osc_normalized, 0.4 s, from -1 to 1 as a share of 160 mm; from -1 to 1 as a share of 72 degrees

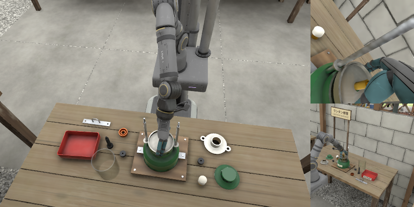R 549 0 139, 1 -14 -99, 100 0 1, 81, tips 13 -16 101, 18 93 102, 4 93 104. Base. Camera 907 44 868, -59 -11 -80, -15 99 -2

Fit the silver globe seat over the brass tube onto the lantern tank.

[0.001, -0.006, -0.066, 0.000, 0.000, 0.000, -1.00, 0.000, 0.000, 0.000, 0.000, 0.000, 0.000, 0.000, 0.000, 0.000, 0.000, 0.000, 0.000]
